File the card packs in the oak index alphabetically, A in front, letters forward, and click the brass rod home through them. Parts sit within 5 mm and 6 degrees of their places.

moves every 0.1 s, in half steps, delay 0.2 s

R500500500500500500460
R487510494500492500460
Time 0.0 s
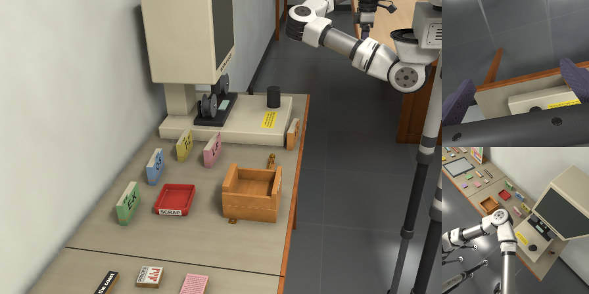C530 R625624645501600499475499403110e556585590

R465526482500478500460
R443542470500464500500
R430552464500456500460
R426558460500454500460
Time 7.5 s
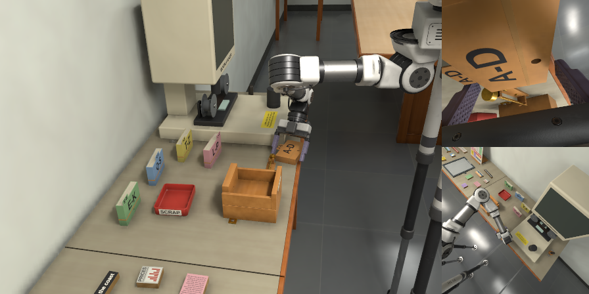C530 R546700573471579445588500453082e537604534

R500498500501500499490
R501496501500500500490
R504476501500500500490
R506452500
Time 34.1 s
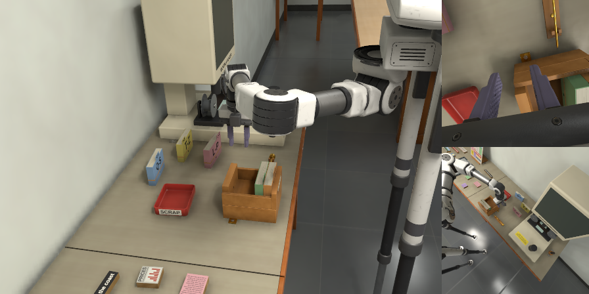C530 R501668549501600499597499475038e516599464

R453518593
R451518593501504501500
R452518591
R458516578
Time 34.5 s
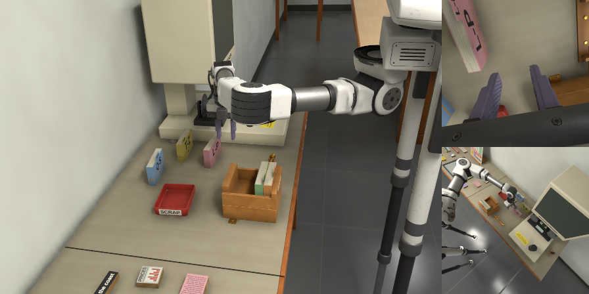C530 R491672569501600500596499473038e507602484

R468512562
R478508539
R491504516499502501500
hold
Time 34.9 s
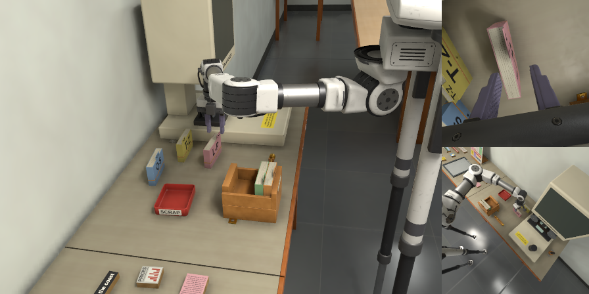C530 R483675584501600500596500472038e504605497

hold
hold
R493522493
R488544486500502500500
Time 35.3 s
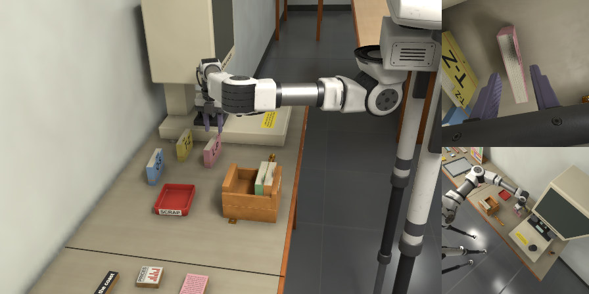C530 R482676586500600499596500471038e504605499

R490550488
R494542495
R499524499
R500508500
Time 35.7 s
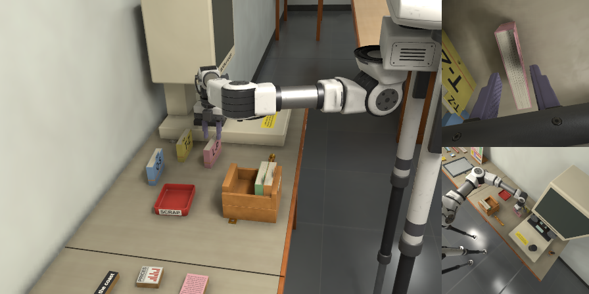C530 R480683584500600499596500470038e504609498

hold
R500500500500500500462
hold
hold
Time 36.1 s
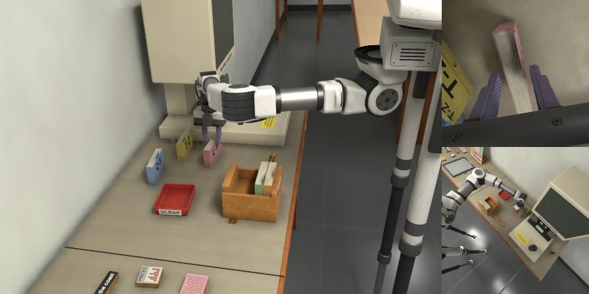C530 R480686584500600499596500471038e504611499

hold
hold
hold
R501494499
R503468497e501492493
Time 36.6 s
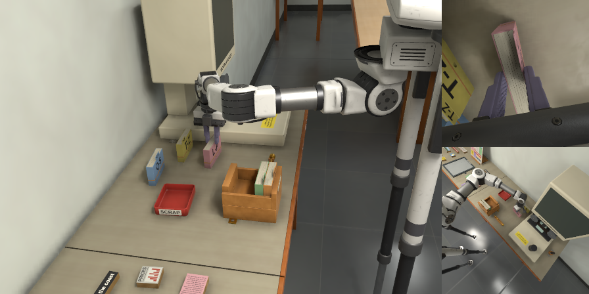C530 R480686584500600499596500470024e504610499

R503436494
R508410483
R514400470
R523408451500498500500
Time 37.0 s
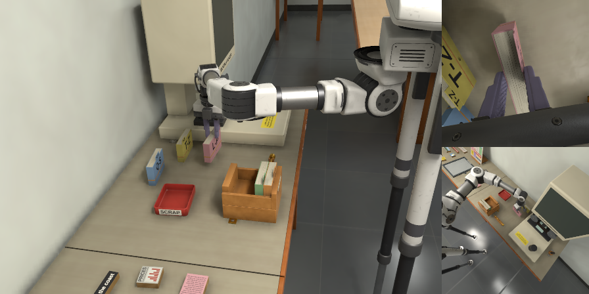C530 R481677583500600500596500471024e504608497

R530422435497496500500
R537442420
R544458410497498500500
R547474404496498499500
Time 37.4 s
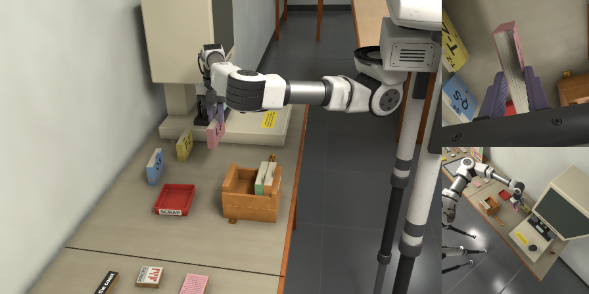C530 R486659571499600499596500472024e507597486

R546486402494496500500
R546492402
R548494400497496500500
R548494400496496499500
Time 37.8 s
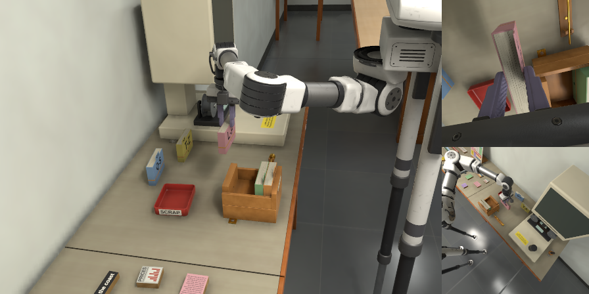C530 R497653548498600496597501474024e519591462

R548494400496498499500
R546494402496498499500
R545494406496496502500
R536494422
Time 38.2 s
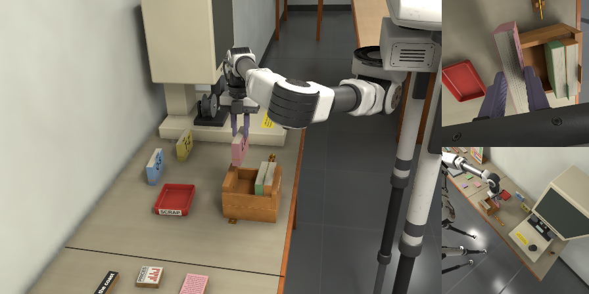C530 R506652529498600494597500476024e530590448

R527496444497498500500
R514498470
R504498490499500499500
R500500500
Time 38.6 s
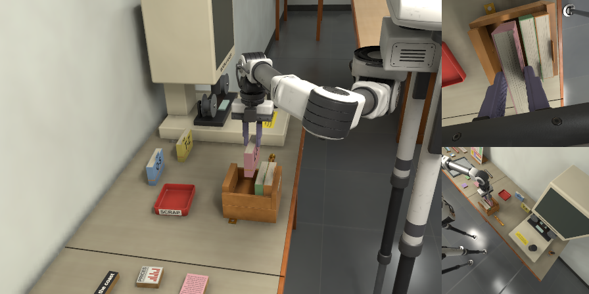C530 R513651515498600492597500478024e546589435

hold
hold
hold
R500518503496500502500e486506506
R502538504493500502500e478512510
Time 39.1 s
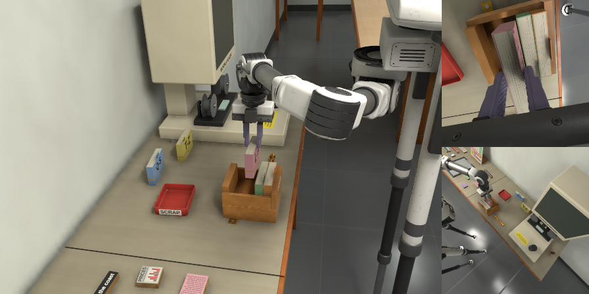C530 R513651514498600491597500478024e547589435

R501550501
R501550501
R503538503
R502524504
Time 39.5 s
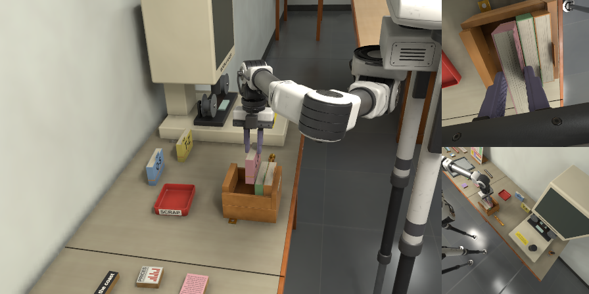C530 R513658515498599488597500478024e544592436

R500516500506500500500
R501518496513500498500
R502526491517500496500
R502532491515500495500
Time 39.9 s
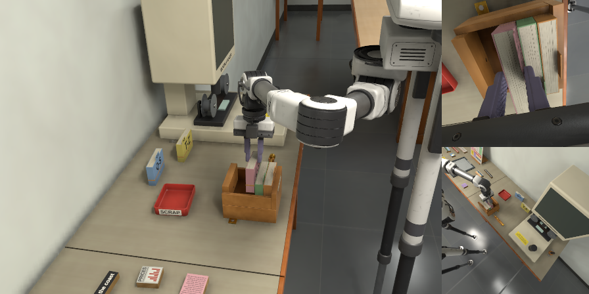C530 R513665515498599489598500478024e543595436

R503526494511500497500
R503516497
hold
hold
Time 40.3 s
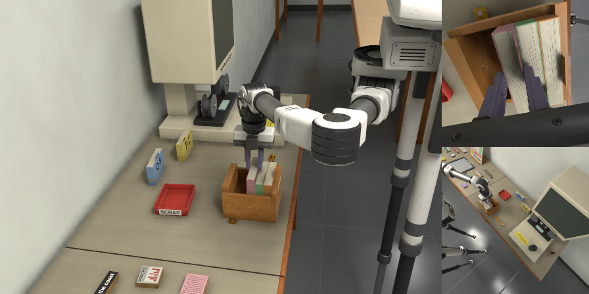C530 R514671513500600500598500478024e550603430

hold
R503500500500500497510
R503500500500500497508
hold
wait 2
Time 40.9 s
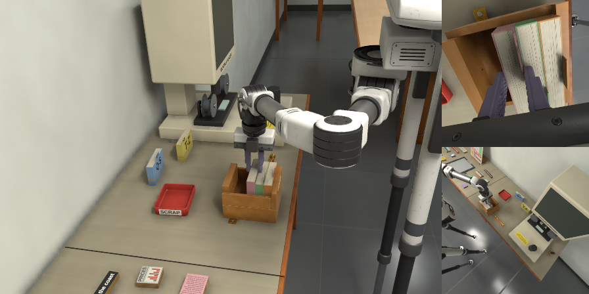C530 R514672513500600500598500478024e550603430

R499500499
R496486502
R492462503
R471460517500500500506
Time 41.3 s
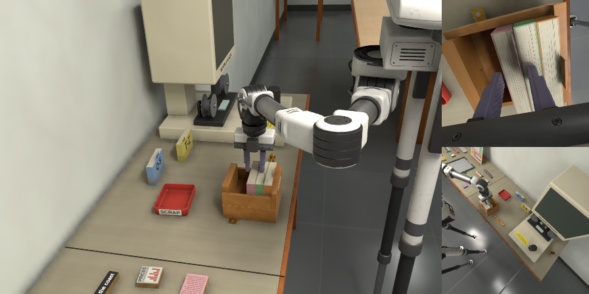C530 R514671513501600500598499478032e549602430

R439484537500498500500
R417506552
R411512557500498500500
R412512555500496503500
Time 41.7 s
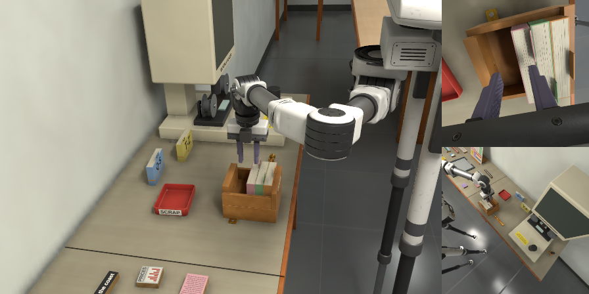C530 R508665517501600500598499478038e544600434

R412512555
R412512555500498500500
R412512555500498500500
R412512555e445522572
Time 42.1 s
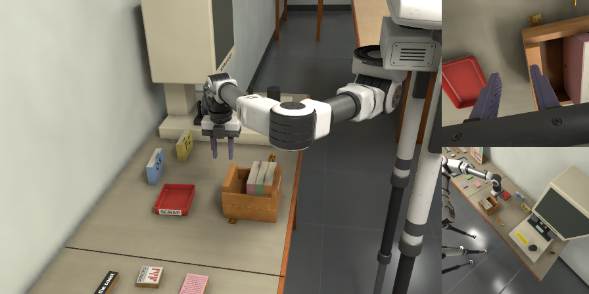C530 R488668529500600500598500481038e528601448

R412512555500496503500
R410514554
R410512554
R410512554500498500500
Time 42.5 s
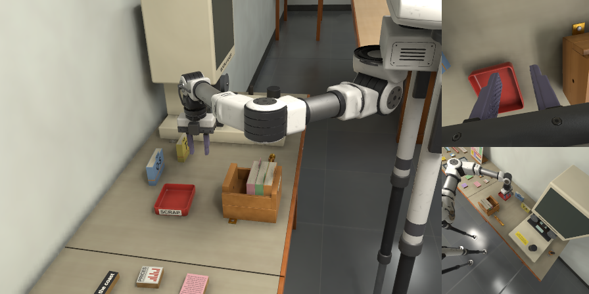C530 R470670541501600500598499483038e515605464

R410512554499496501500
R412512552500496503500
R415512552
R423510546500498503500
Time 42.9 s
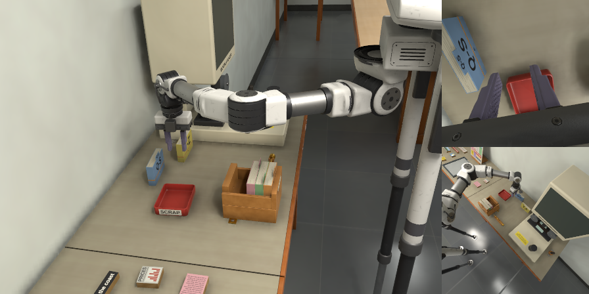C530 R448673555501600500599499485038e505609489

R439508537
R461506522
R482502508
R494500500
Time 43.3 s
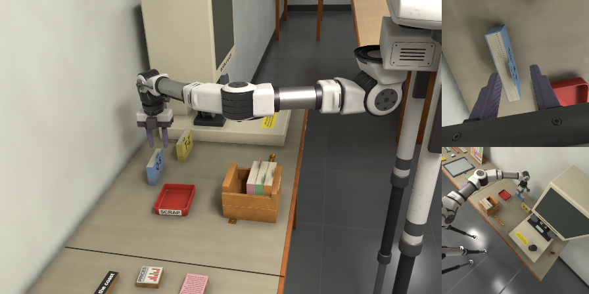C530 R434675563500600500599500486038e503611505

hold
hold
R495522490500498500500
R492544485
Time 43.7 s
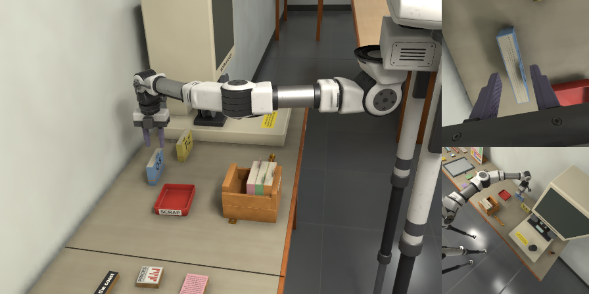C530 R432675564500600500599500486038e503611508

R492552488500498500500
R496544496
R499524499
R500508500
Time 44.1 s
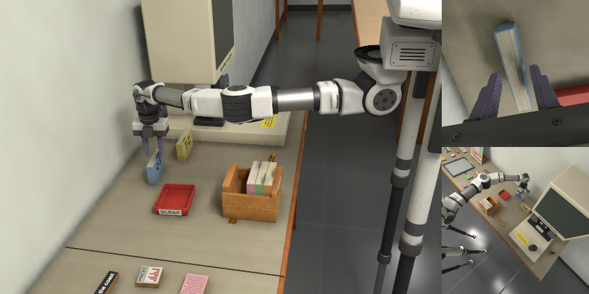C530 R431685562500600500599500488038e503616508

hold
R500500500500500500462
hold
hold
hold
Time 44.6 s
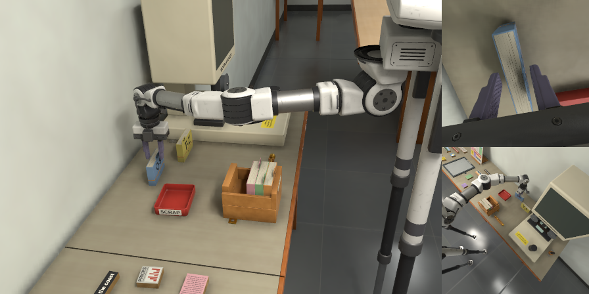C530 R431686562500600500599500488038e503617508

hold
hold
R501496499
R508472494
R518444489
